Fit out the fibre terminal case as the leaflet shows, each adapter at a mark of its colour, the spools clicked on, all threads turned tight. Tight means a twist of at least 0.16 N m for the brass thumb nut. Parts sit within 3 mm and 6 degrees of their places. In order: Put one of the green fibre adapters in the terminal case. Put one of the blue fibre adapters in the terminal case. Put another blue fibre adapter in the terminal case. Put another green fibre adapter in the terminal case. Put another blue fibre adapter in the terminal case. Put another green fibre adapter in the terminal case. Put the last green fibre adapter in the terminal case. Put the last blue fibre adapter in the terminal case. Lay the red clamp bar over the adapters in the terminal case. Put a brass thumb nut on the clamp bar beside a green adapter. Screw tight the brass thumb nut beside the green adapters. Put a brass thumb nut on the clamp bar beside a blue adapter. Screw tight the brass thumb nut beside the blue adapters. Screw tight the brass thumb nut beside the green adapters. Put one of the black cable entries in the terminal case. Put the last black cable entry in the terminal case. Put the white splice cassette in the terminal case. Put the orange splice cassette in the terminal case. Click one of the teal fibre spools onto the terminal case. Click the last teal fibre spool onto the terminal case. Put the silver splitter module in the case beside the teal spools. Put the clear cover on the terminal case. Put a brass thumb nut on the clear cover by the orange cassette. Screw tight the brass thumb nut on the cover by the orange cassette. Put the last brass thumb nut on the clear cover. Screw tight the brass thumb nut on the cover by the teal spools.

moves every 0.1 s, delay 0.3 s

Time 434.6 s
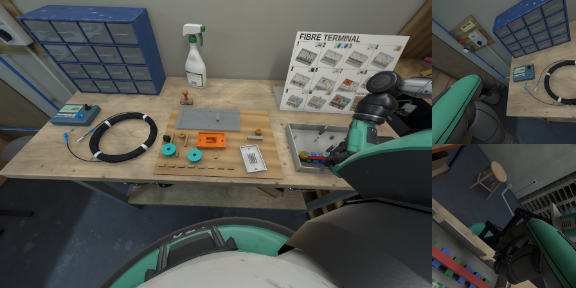C555 R590595301474597501501501400016t515531624i523560625m506563625r490541560l479541555e622512256 L382515278500600500548500412096t515512623i521394624m504394625r487393622l472396602e375524198 E482552

R500500500
Rr499501499l500500499
R500501501
R502504503502500501500
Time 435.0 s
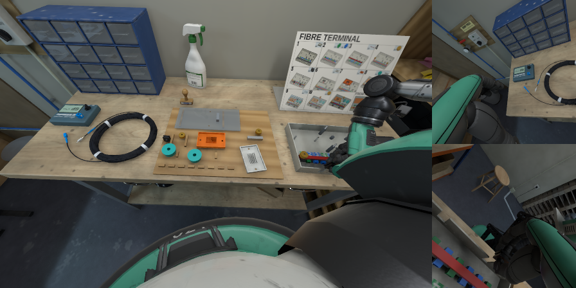C555 R590596300474597500504501400015t515531624i524560625m506563625r490542558l478542553e622512256 L382515278500600500548500412096t515512623i521394624m504394625r487393622l472396602e375524198 E482552

R502506503502499502500
R502505501
R500504500
R500503501
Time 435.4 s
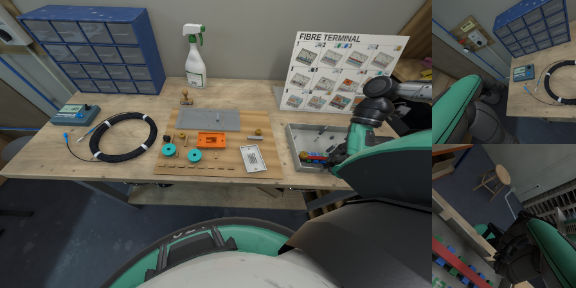C555 R591598301473596501504502400015t515531624i524560625m506563625r490542557l478542552e622512257 L382515278500600500548500412096t515512623i521394624m504394625r487393622l472396602e375524198 E482552

R500502500
R500501499
R500501499
R500501500
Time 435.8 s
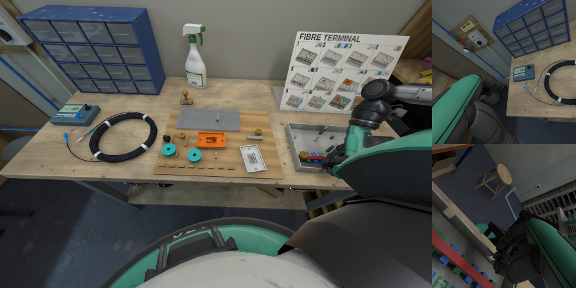C555 R591599301472596501505502400015t515531624i524560625m506563625r490542557l478542552e622513257 L382515278500600500548500412096t515512623i521394624m504394625r487393622l472396602e375524198 E482552

R501501500
R502501500
R502501500501500499500i500499500
R501500500500500497500
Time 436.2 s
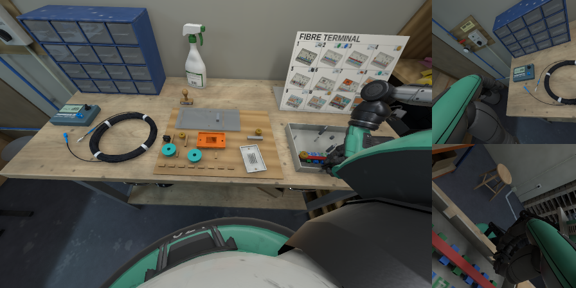C555 R591600301473596501505503400015t515531624i524560625m506563625r490542557l478542552e622513257 L382515278500600500548500412096t515512623i521394624m504394625r487393622l472396602e375524198 E482552

R500500500500500494500
R498500500499500491500
R496501500499500488500
R495502500499500485500
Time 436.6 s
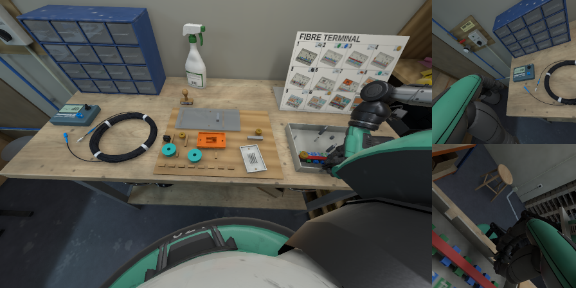C555 R591600301474597502505503400016t515531624i524560625m506563625r490542557l478542552e623513257 L382515278500600500548500412096t515512623i521394624m504394625r487393622l472396602e375524198 E482552

R495502500499500485500t501507499
R496503500499500489500l501499501
R497503500499500494500t500506499r500500501
Ri500499500m500496499
